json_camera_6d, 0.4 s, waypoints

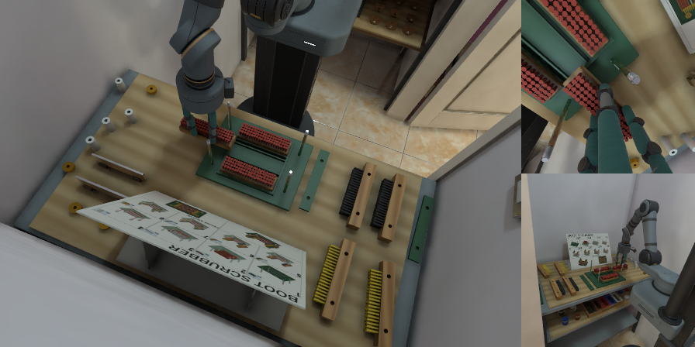R -144 -113 868, -9 43 90, -37 82 -43, 46. Base. Camera 838, 5 -41 -91
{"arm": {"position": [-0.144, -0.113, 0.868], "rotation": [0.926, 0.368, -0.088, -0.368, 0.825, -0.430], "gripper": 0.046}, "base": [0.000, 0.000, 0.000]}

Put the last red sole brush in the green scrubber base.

{"arm": {"position": [-0.035, -0.080, 0.836], "rotation": [0.923, 0.376, -0.076, -0.366, 0.802, -0.471], "gripper": 0.036}, "base": [0.000, 0.000, 0.000]}
